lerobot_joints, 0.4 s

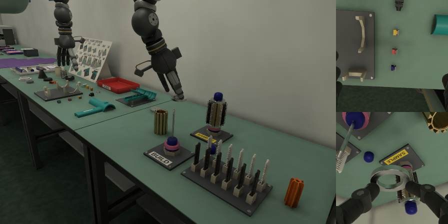R joints 98 33 -126 125 -75 -35 125, 473 -240 194, 39 -25 -88, 54 84 0, 32, tips 0 -25 145, 23 79 144, 0 25 146, -23 78 145. L joints -47 120 9 115 -45 3 -139, 402 438 182, 0 0 -100, 0 -100 0, 126, tips 0 76 145, 23 -74 147, 0 -74 147, -23 -74 147. Torso joints 829. Base. Camera -47 -697 404, 67 64 -38, 70 -71 4
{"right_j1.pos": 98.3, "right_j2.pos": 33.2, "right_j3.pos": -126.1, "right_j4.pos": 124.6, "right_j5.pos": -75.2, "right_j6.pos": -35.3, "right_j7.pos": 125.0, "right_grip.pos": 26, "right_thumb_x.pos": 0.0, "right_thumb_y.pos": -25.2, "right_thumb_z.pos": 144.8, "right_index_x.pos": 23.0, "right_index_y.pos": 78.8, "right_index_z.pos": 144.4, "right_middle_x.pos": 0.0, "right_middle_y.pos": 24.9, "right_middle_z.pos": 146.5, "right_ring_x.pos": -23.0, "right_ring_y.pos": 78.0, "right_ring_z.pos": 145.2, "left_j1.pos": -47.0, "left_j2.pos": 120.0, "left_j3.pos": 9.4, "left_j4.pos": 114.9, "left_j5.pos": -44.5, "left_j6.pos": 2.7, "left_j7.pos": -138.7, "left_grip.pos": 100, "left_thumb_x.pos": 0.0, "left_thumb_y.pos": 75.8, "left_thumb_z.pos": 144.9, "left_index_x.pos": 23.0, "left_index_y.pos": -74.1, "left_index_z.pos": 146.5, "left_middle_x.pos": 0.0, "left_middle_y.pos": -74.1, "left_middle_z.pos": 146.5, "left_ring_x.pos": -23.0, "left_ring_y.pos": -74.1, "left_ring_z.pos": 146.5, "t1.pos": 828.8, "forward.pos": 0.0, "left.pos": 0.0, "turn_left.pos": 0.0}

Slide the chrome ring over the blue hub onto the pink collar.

{"right_j1.pos": 96.4, "right_j2.pos": 39.0, "right_j3.pos": -132.2, "right_j4.pos": 133.0, "right_j5.pos": -73.7, "right_j6.pos": -44.7, "right_j7.pos": 125.0, "right_grip.pos": 14, "right_thumb_x.pos": 0.0, "right_thumb_y.pos": -14.1, "right_thumb_z.pos": 141.1, "right_index_x.pos": 23.0, "right_index_y.pos": 78.6, "right_index_z.pos": 144.5, "right_middle_x.pos": 0.0, "right_middle_y.pos": 7.6, "right_middle_z.pos": 140.6, "right_ring_x.pos": -23.0, "right_ring_y.pos": 78.4, "right_ring_z.pos": 144.8, "left_j1.pos": -47.6, "left_j2.pos": 120.2, "left_j3.pos": 9.6, "left_j4.pos": 114.6, "left_j5.pos": -44.2, "left_j6.pos": 2.7, "left_j7.pos": -138.8, "left_grip.pos": 100, "left_thumb_x.pos": 0.0, "left_thumb_y.pos": 75.8, "left_thumb_z.pos": 144.9, "left_index_x.pos": 23.0, "left_index_y.pos": -74.1, "left_index_z.pos": 146.5, "left_middle_x.pos": 0.0, "left_middle_y.pos": -74.1, "left_middle_z.pos": 146.5, "left_ring_x.pos": -23.0, "left_ring_y.pos": -74.1, "left_ring_z.pos": 146.5, "t1.pos": 830.3, "forward.pos": 0.0, "left.pos": 0.1, "turn_left.pos": 0.0}
